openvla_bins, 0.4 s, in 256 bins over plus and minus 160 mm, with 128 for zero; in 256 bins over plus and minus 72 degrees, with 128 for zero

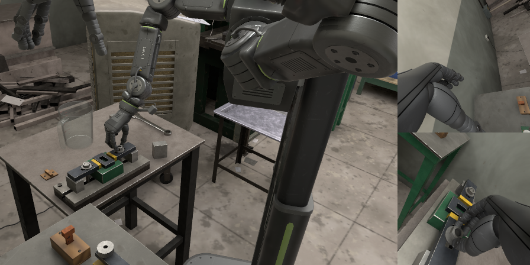R -263 43 1158, -8 86 51, -70 32 -64, 11, tips 11 25 104, 21 51 106, 5 47 105, -8 34 50, -18 34 45. L -184 -123 493, -8 85 52, 98 15 -10, 81, tips 13 10 103, 18 -89 104, 3 -90 105, -11 -90 102, -24 -88 86. Base. Camera 1548, 8 -85 -52

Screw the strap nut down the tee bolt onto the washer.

130 127 129 122 197 170 0 128 128 128 128 128 128 128 128 128 128 128 127 128 129 127 128 128 128 128 128 128 255 128 128 128 128 128 128 128 128 128 128 128 128 128 128 128 128 128 128
